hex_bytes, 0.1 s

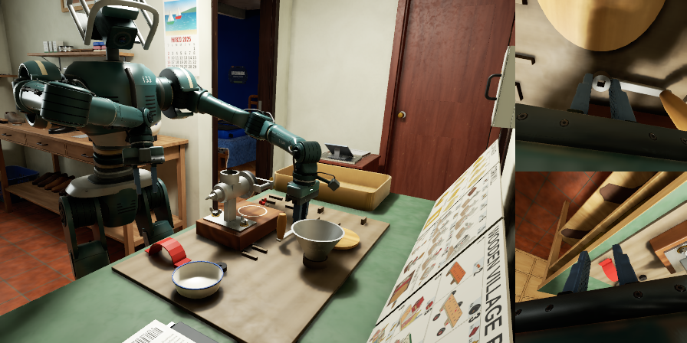R -310 324 940, 15 93 -33, 90 0 43, 33. L 133 405 923, -4 100 2, -59 -1 -80, 25. Base. Camera 450, 1 27 96, 100 -3 0

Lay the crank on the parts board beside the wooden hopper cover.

800800800800800800B3480080282F800800800FF9800800800
